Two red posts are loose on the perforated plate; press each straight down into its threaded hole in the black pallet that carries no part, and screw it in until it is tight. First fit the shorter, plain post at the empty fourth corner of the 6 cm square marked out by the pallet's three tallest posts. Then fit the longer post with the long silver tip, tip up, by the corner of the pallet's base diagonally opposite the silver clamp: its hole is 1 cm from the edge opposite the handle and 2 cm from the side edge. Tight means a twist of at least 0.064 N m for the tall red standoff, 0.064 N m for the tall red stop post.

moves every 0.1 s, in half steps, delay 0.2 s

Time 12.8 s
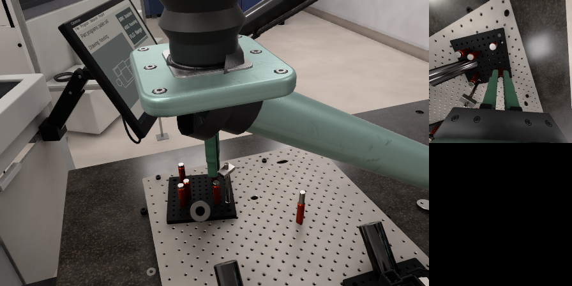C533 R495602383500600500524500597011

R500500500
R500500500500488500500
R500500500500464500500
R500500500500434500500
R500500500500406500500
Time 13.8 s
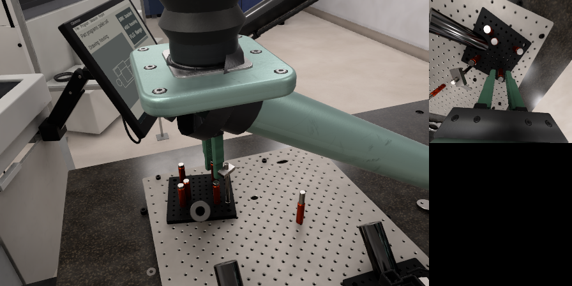C533 R495602383500600500441500581022

R500500500499380498500
R500500500500380500500
R500500500500382500500
R500500500500382500500
R500500500500380500500
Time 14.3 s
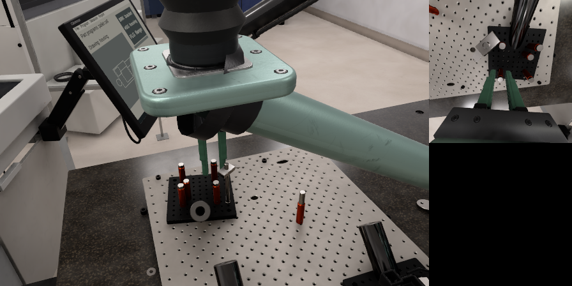C533 R495602383500600500401500487022

R500500500500382500500
R500500500500382500500
R500500500500380500500
R500500500500382500500
R500500500500382500500
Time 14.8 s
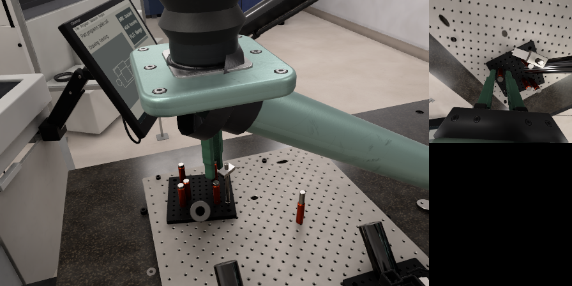C533 R495602383500600500464500407022

R500500500500380500500
R500500500500382500500
R500500500500382500500
R500500500500392500500
R500500500500416500500
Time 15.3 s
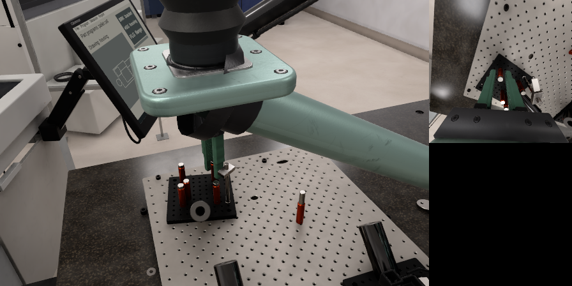C533 R495602383500600500564500423022

R500500500500446500478
R500500500500476500500
hold
hold
hold
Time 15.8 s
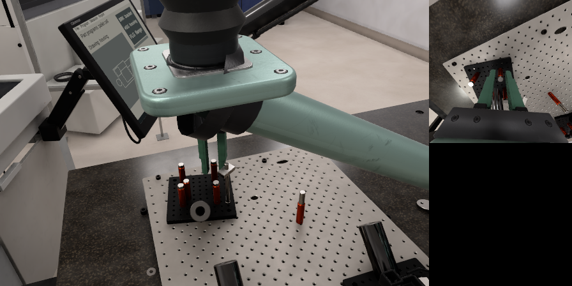C533 R495602383500600500597500477022

hold
hold
hold
R500500500500512500500
R500500500500536500500
R500500500500566500500
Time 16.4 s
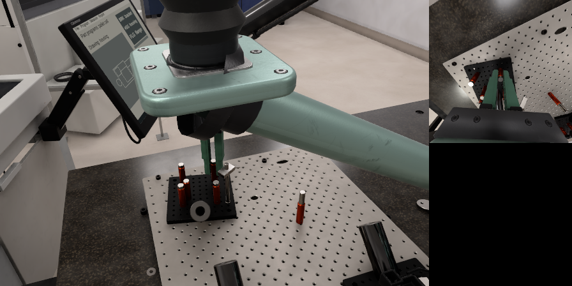C533 R495602383500600500597500477011

R500500500500594500500
R500500500500612500500
R500500500500616500500
R500500500499620498500
R500500500499618498500
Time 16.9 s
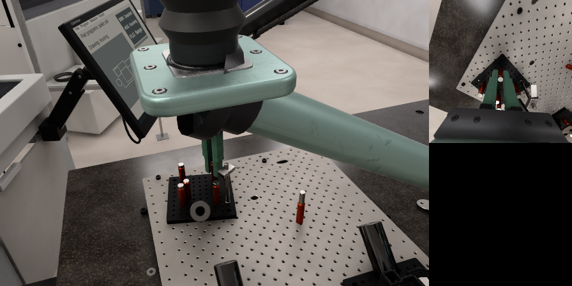C533 R495602383500600500564501423011

R500500500500618500500
R500500500500620500500
R500500500499620498500
R500500500499620498500
R500500500500618500500
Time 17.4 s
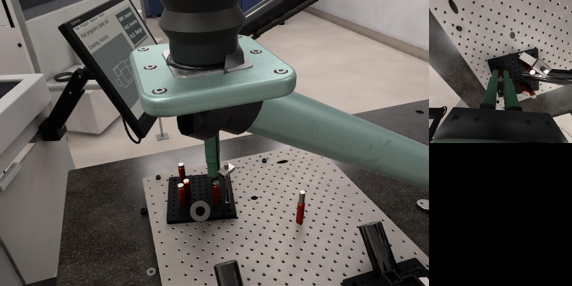C533 R495602383500600500463500407011

R500500500500618500500
R500500500500620500500
R500500500500620500500
R500500500500618500500
R500500500500620500500
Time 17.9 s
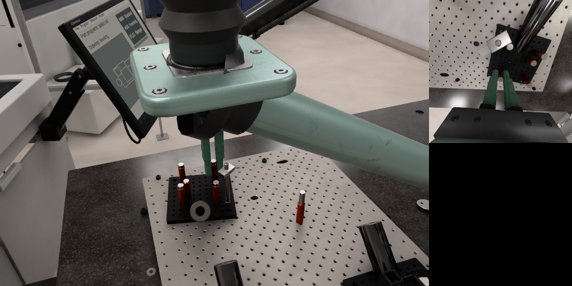C533 R495602383500600500401500488011

R500500500500618500500
R500500500500620500500
R500500500500618500500
R500500500499618498500
R500500500499606498500
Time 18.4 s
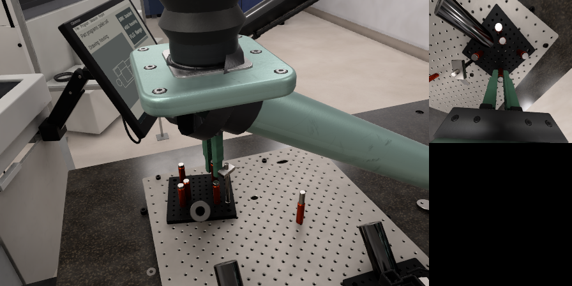C533 R495602383500600500442499582011

R500500500500584500500
R500500500500554500511
R500500500500524500500
hold
hold
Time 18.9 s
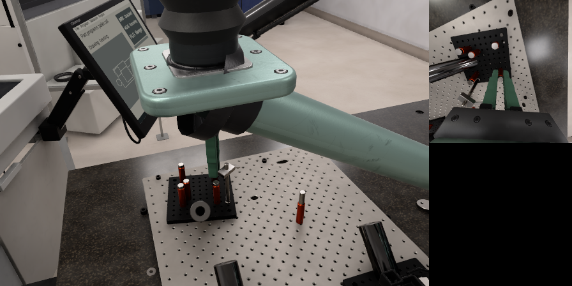C533 R495602383500600500521500598019

R500500500500488500500
R500500500500464500500
R500500500500434500500
R500500500499406498500
R500500500499390498500
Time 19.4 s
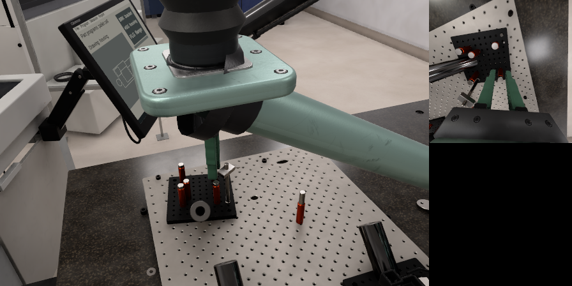C533 R495602383500600500513500599022

R500500500500382500500
R500500500500380500500
R500500500500380500500
R500500500500382500500
R500500500500382500500
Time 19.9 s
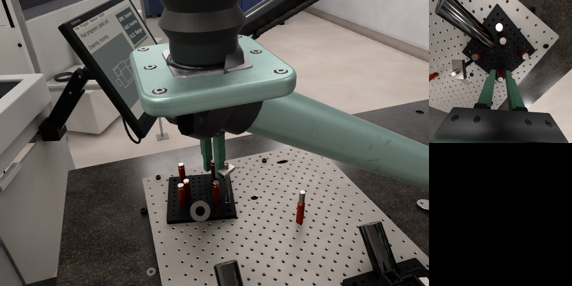C533 R495602383500600500425500566022

R500500500500382500500
R500500500500382500500
R500500500500380500500
R500500500500382500500
R500500500500380500500
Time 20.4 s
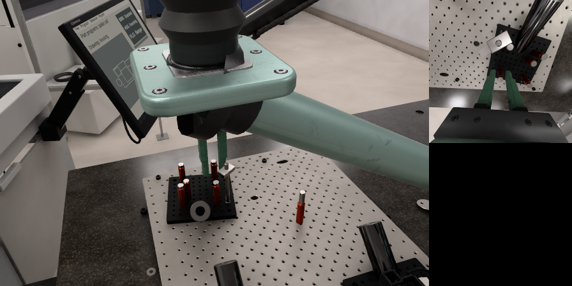C533 R495602383500600500406500467022

R500500500500382500500
R500500500500382500500
R500500500500382500500
R500500500500380500500
R500500500500380500500
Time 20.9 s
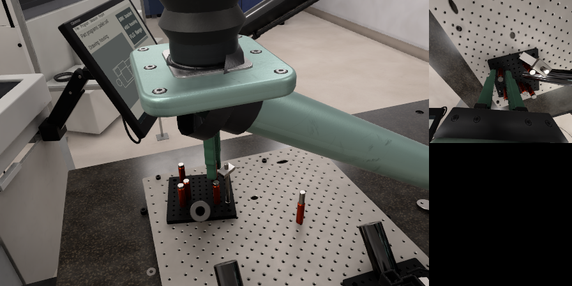C533 R495602383500600500484500401022

R500500500500382500500
R500500500500382500500
R500500500500394500500
R500500500500416500500
R500500500500446500500
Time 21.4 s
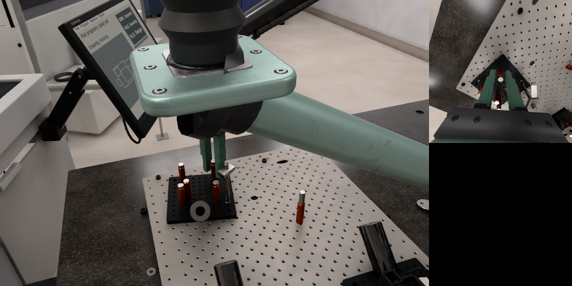C533 R495602383500600500579500439022

R500500500500476500500
hold
hold
R500500500500500500478
hold
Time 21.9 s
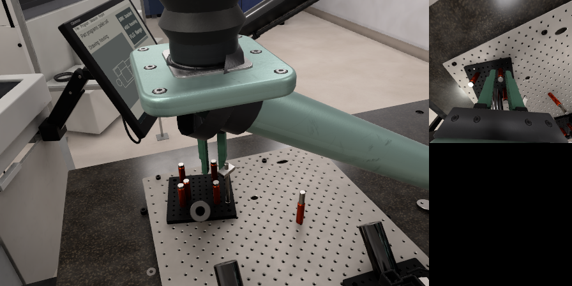C533 R495602383500600500597500477022

hold
hold
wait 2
R500500500500504500500
R500500500500524500500
R500500500499550498500
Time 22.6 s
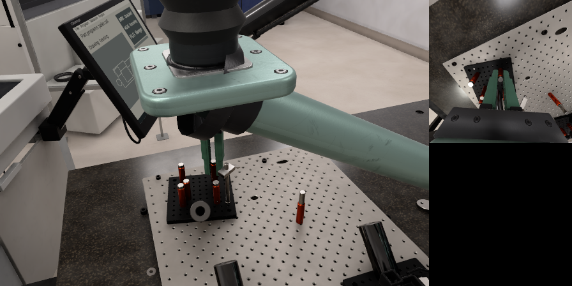C533 R495602383500600500597500477011

R500500500499580498500
R500500500500604500500
R500500500500616500500
R500500500500618500500
R500500500500620500500
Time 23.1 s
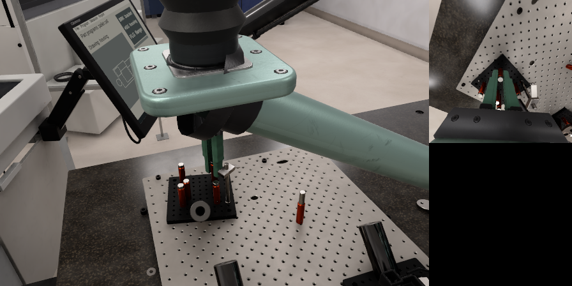C533 R495603383500600500564500423011

R500500500499620498500
R500500500499620498500
R500500500500620500500
R500500500500618500500
R500500500499618498500
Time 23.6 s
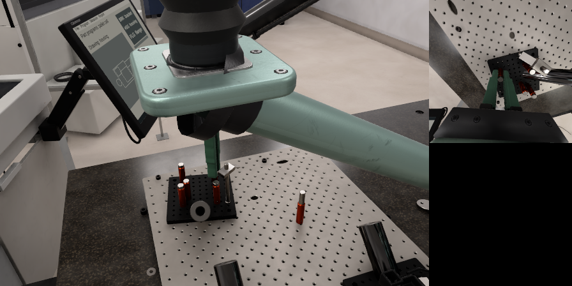C533 R495603383500600500462500407011

R500500500500618500500
R500500500500618500500
R500500500500620500500
R500500500500620500500
R500500500500620500500
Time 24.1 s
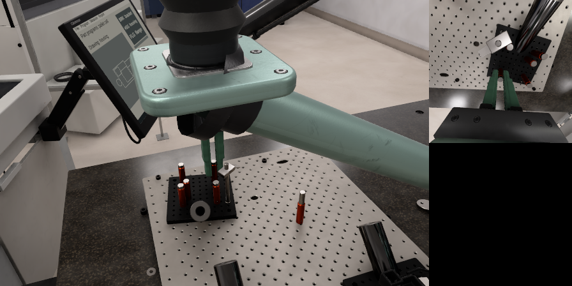C533 R495603383500600500401500488011

R500500500500618500500
R500500500500620500500
R500500500499620498500
R500500500499618498500
R500500500500616500500
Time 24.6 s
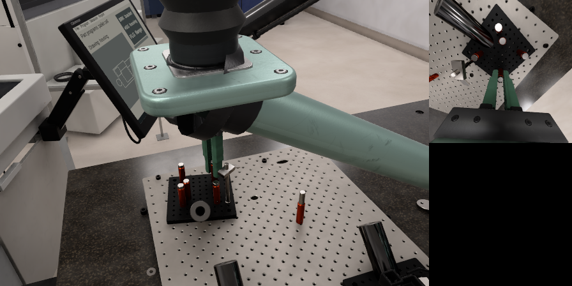C533 R495603383500600500442500582011

R500500500500596500500
R500500500500570500511
R500500500500538500500
hold
hold
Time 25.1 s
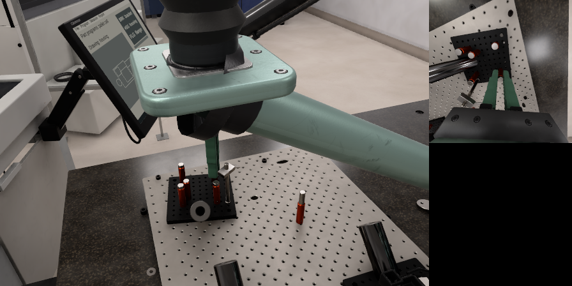C533 R495603383499600500521500598021

R500500500499496498500
R500500500500476500500
R500500500500450500500
R500500500500420500500
R500500500500396500500
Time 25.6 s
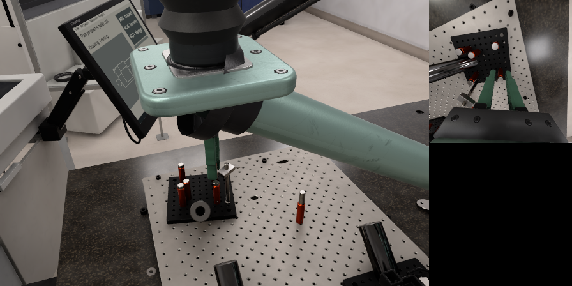C533 R495603383500600500512500599022

R500500500500384500500
R500500500500380500500
R502500499500382500500
R502500499500382500500
R500500500500382500500
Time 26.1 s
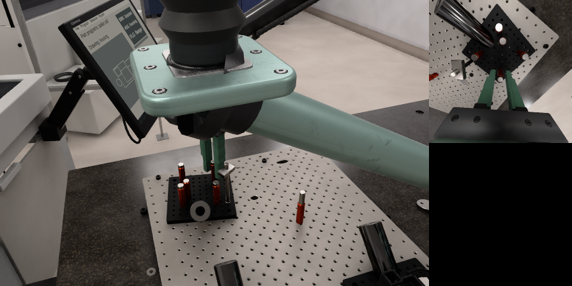C533 R495603383500600500425500567022

R500500500500382500500
R500500500500380500500
R500500500500380500500
R500500500499382498500
R500500500499382498500
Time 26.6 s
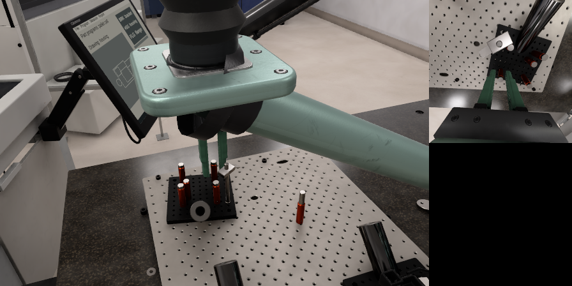C533 R495603383499600500406500466022

R500500500500382500500
R500500500500382500500
R500500500500382500500
R500500500500382500500
R500500500500380500500
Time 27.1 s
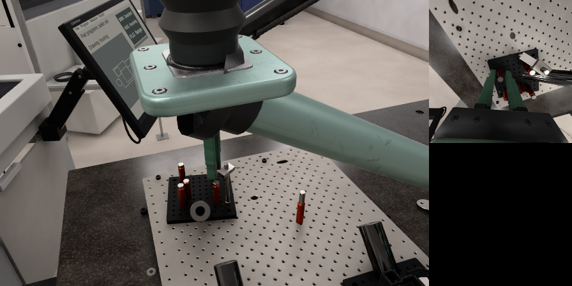C533 R495603383500600500484500401022

R500500500500382500500
R500500500500382500500
R500500500500384500500
R500500500500404500500
R500500500500430500478
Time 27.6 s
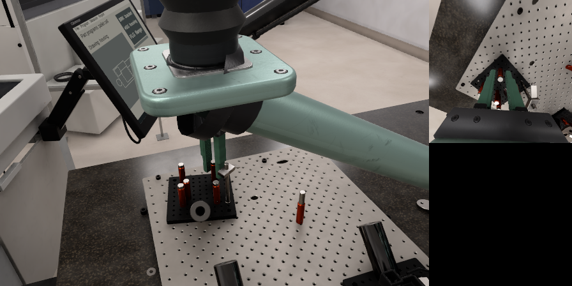C533 R495603383500600500579500439022

R500500500500462500500
hold
hold
R500500500500504500500
R500500500500524500500
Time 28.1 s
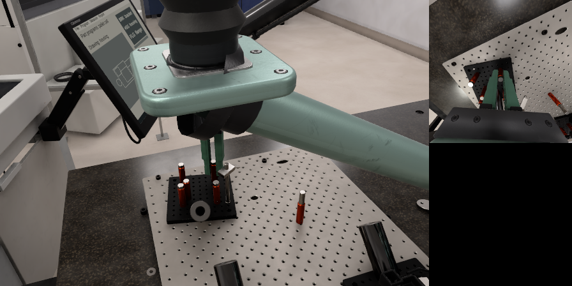C533 R495603383500600500597500477011

R500500500500550500500
R500500500500580500500
R500500500500604500500
R500500500500616500500
R500500500500618500500
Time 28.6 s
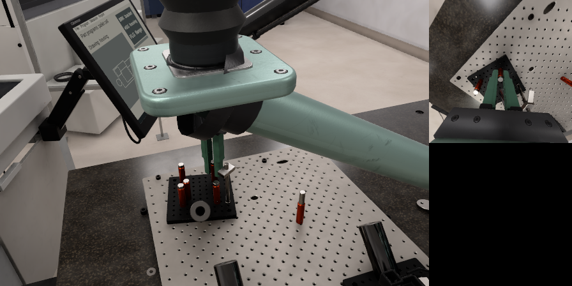C533 R495603383500600500579500438011

R500500500499620498500
R500500500499618498500
R500500500500618500500
R500500500500618500500
R500500500499620498500
